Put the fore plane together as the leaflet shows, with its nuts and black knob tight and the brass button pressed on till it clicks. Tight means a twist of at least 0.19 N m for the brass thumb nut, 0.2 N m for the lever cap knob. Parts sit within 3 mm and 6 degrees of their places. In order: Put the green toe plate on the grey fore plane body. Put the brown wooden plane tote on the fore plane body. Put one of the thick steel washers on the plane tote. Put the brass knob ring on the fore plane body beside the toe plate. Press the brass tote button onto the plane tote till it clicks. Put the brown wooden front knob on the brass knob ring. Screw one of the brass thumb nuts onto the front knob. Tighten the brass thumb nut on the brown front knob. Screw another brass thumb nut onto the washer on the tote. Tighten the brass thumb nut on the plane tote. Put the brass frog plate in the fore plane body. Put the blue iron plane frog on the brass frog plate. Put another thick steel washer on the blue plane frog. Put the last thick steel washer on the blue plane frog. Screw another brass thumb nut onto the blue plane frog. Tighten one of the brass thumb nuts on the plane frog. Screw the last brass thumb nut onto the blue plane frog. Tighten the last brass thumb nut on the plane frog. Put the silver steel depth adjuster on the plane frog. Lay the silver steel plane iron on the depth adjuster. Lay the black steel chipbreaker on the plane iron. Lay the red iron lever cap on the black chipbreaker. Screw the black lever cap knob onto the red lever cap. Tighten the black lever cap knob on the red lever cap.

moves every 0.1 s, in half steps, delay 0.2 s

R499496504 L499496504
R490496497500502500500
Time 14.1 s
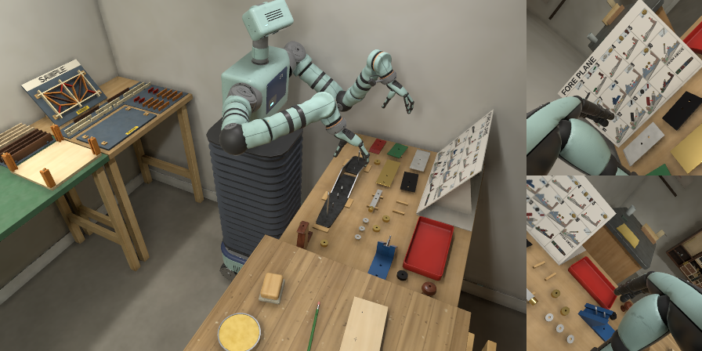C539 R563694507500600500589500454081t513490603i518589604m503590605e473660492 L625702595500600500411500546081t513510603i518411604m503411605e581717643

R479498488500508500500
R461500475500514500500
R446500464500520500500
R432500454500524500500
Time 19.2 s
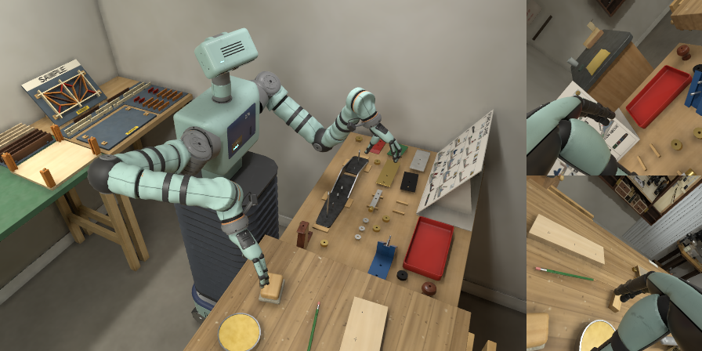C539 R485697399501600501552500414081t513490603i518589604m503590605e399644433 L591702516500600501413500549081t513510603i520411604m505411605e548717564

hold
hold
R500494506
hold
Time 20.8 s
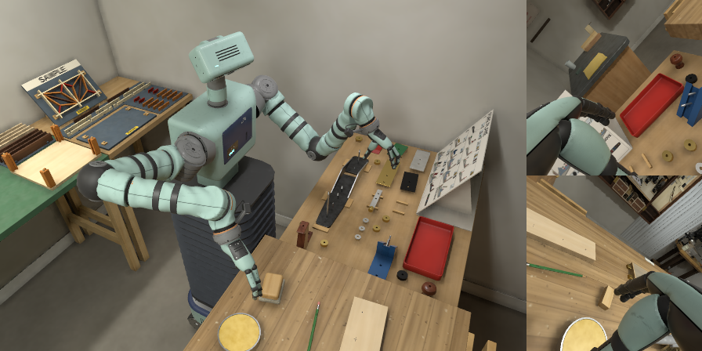C539 R482696395500600500551500414081t513490603i518589604m503590605e397643429 L589702511500600500413500549081t513510603i520411604m505411605e539718550

L517494519508498486500
L544488544522496467500
L560480559530496454500
L562472561529496450500
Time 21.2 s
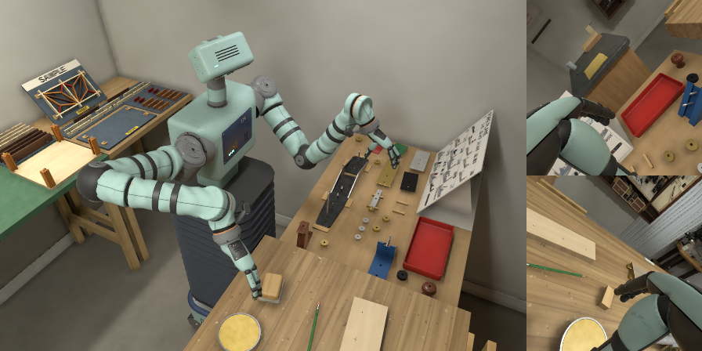C539 R482696395501600500551500414081t513490603i518589604m503590605e397643429 L592701514507600505413504548081t513510603i520411604m505411605e533718544

L555464557529498450500
L547456553531498450500
L542448549531498450500e525516544
L539442546531498450500e526514549
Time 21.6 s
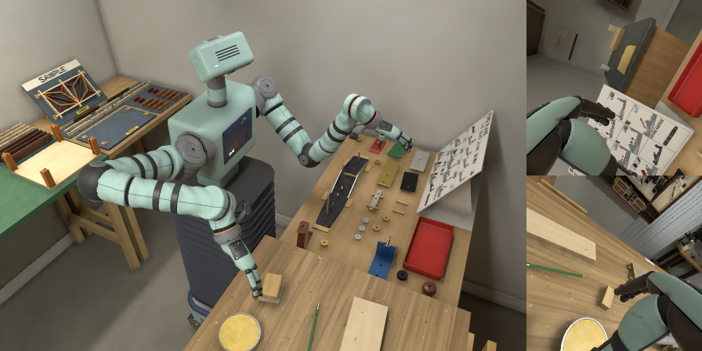C539 R483696395500600500551500414081t513490603i518589604m503590605e397643429 L606694527541587527416524550081t513510603i520411604m505411605e537721552

L532438542533498449500e524512548
L523434536533500449500
L517432530533502449500
L508426523533504449500
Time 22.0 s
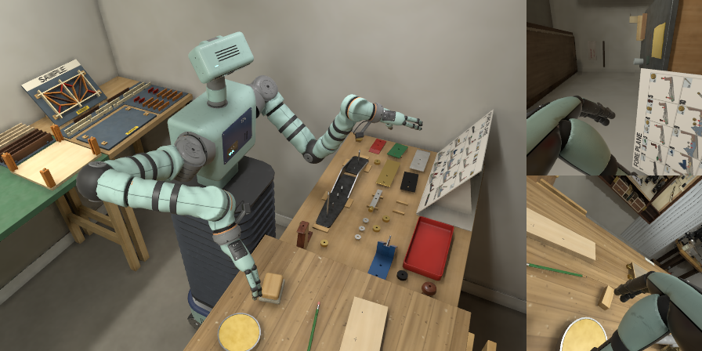C539 R483696395500600500551500414081t513490603i518589604m503590605e397644429 L615679538571552548430541558081t513510603i520411604m505411605e542724562

L498428514533504449500
L490426506534504447500e523500558
L482428499536506448500
L473432492535508450500
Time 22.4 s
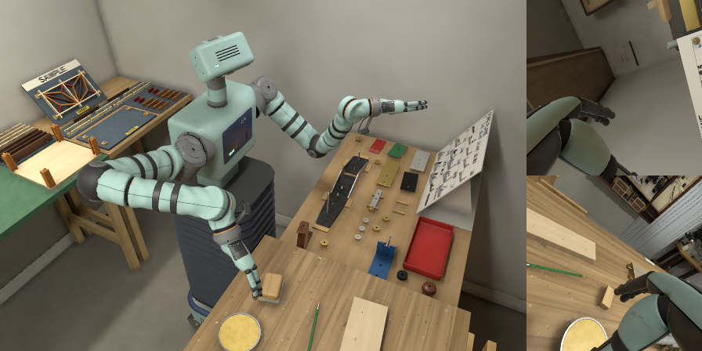C539 R482696395500600500551500414081t513490603i518589604m503590605e397644430 L616664540583514554446547570081t513510603i520411604m505411605e546724574

L466438486535508452500
L464446481533508455500
L458454478531510457500
L453460474530510459500
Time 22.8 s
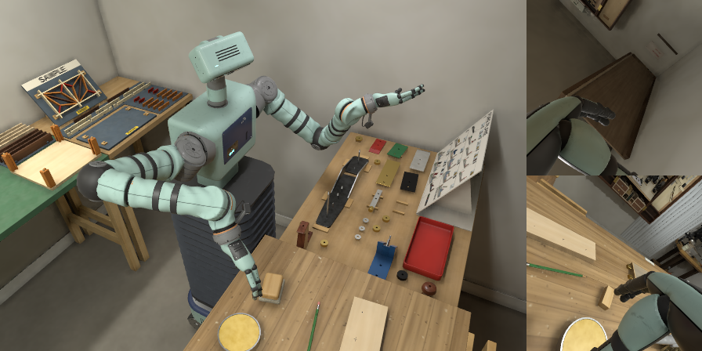C539 R482696395500600500551500414081t513490603i518589604m503590605e397644429 L609647536582464545470540586081t513510603i520411604m505411605e550723585

L448466471530510459500
L442470469531510457500
L439478466533510457500e515476542
L436484463532510459500e516474540
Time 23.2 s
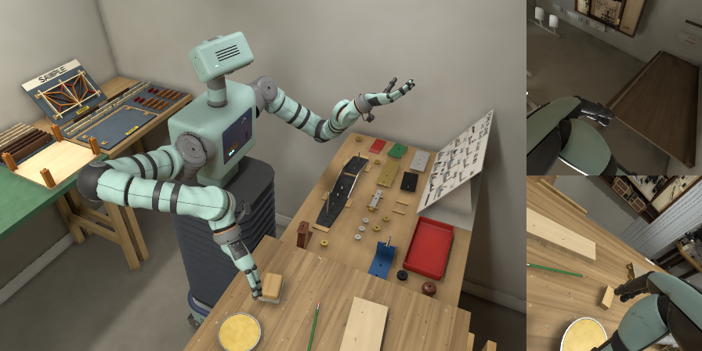C539 R482696395500600500551500414081t513490603i518589604m503590605e397644429 L597639528568432527487525596081t513510603i520411604m505411605e553720593

L432490462531510457500e514476533
L428496461531512457500e512478530
L424502462533512457500e511478526
L420506461533510457500e510476522
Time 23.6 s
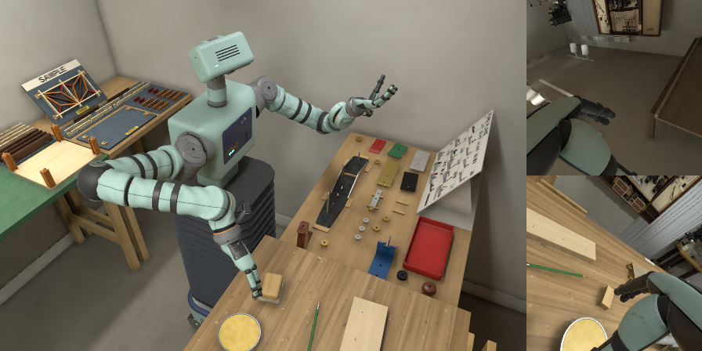C539 R482696395500600500551500414081t513490603i518589604m503590605e397644429 L582637518544410503499503600081t513510603i520411604m505411605e556715601

L419512463531510457500e510476517
L417518464530512454500e511476513
L414524465528512454500e510476509
L414528465528512452500
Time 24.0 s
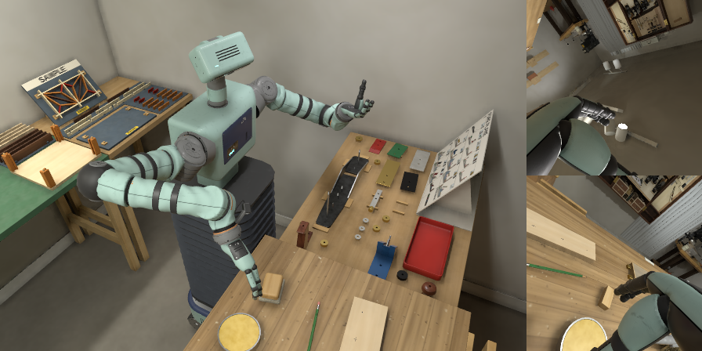C539 R482696395500600500551500414081t513490603i518589604m503590605e397644429 L566639509517404480504480598081t513510603i520411604m505411605e558710605

L412528467526510451500
L409530470522510450500
L422520480513504448500
L448506494499494446500
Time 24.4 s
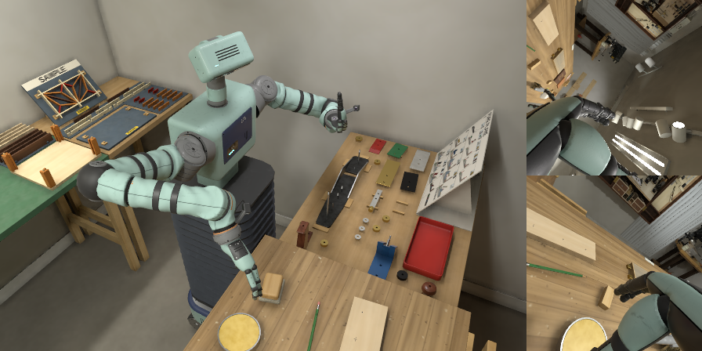C539 R482696395500600500551500414081t513490603i518589604m503590605e397643429 L546647500481410461501460592081t513510603i520411604m505411605e561702606

L464498502489486443500
L470498504485482442500
L474500505484482446500e502498494
L476500504486482448500e505490497
